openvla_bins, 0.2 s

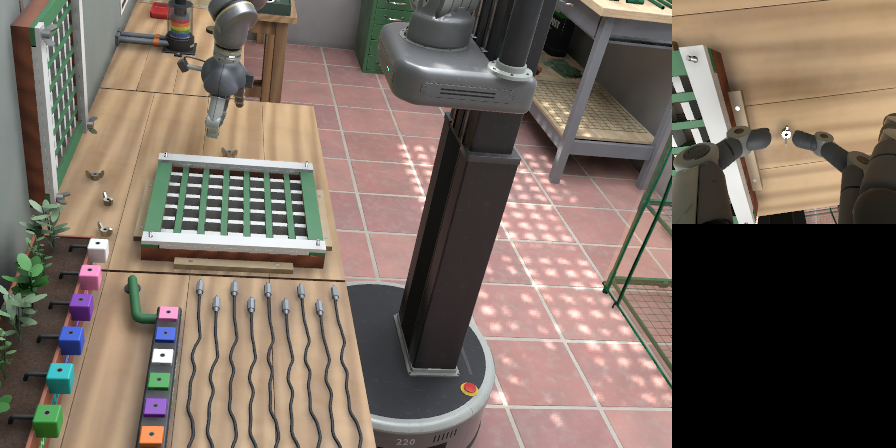R -275 -221 1664, -22 79 57, 7 -57 82, 25, tips 0 -28 158, 30 125 157, 0 20 160, -30 125 157. Base. Camera 1600, 13 -83 -54

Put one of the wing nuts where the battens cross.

139 138 138 126 132 120 35 128 131 129 128 127 128 128 129 129 128 128 128 128 128 128
